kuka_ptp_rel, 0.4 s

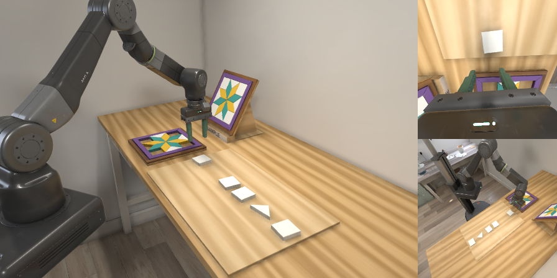R joints 11 57 66 0 56 -67, 645 -180 90, 0 1 -100, -83 56 0, 54. Torso joints 502. Base. Camera -387 -709 584, 83 39 -40, 41 -91 -4

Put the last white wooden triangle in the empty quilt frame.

PTP_REL {A1 9.61, A2 -2.88, A3 6.56, A4 -0.03, A5 -4.03, A6 -11.46}
